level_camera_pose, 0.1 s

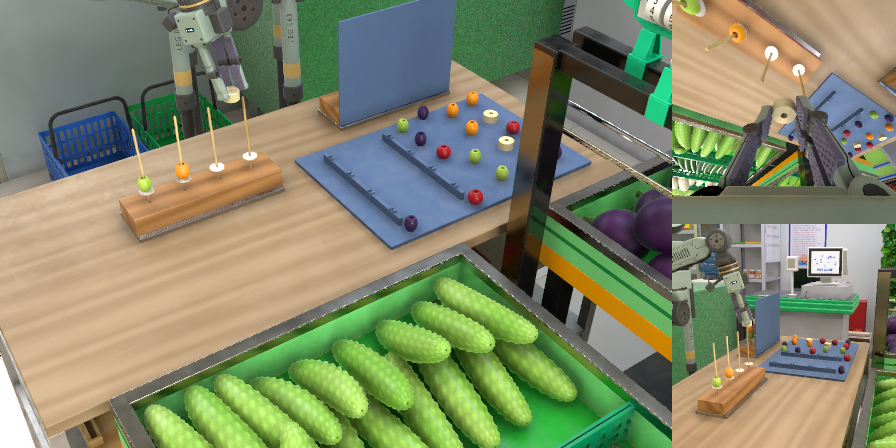R -199 697 1308, 26 96 -13, 46 0 89, 29. Base. Camera 934, -1 61 79, 100 1 0
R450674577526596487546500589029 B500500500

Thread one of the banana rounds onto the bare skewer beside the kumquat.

R444674574525596487547500588026
